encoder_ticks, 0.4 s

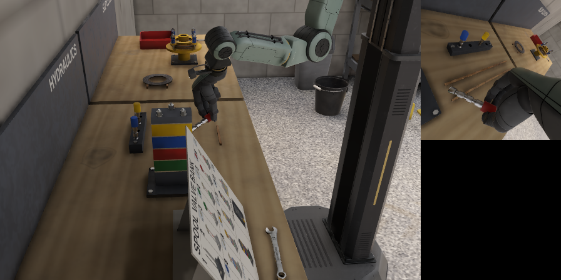R joints -26 10 96 -27 -111 81, 498 125 156, -20 13 -97, 40 -90 -21, 17, tips 19 38 148, 30 75 150, 8 74 150, -14 52 67. Torso joints 833. Base. Camera 600 1274 733, -8 -86 -50, -100 9 1
1750,2157,3138,1743,786,2965,17,19,38,148,30,75,150,8,74,150,-14,52,67,833,0,0,2048

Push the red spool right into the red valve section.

1632,2086,3193,1816,819,3380,2,20,62,140,28,62,146,7,63,145,-14,52,67,833,0,0,2048
